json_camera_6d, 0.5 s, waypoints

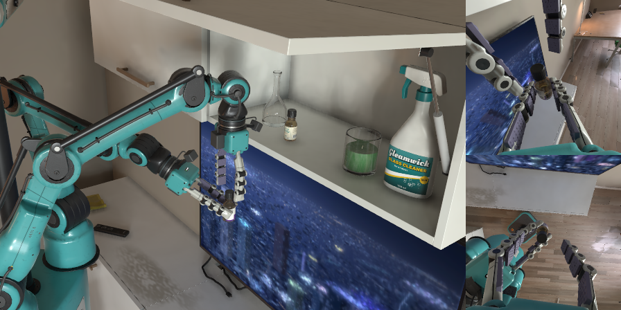R -8 79 1293, -3 90 43, 48 39 -79, 80. L -16 132 1325, 82 57 -2, -30 40 -87, 30. Camera 2141, 3 -91 -42
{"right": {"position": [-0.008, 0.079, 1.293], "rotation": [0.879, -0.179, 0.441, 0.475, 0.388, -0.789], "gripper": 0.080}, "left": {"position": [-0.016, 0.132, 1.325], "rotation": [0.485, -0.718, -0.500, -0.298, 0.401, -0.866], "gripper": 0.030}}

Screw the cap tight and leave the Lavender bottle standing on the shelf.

{"right": {"position": [-0.023, 0.113, 1.194], "rotation": [0.879, -0.180, 0.442, 0.477, 0.388, -0.789], "gripper": 0.080}, "left": {"position": [-0.005, 0.107, 1.308], "rotation": [0.494, -0.729, -0.474, -0.243, 0.407, -0.880], "gripper": 0.000}}
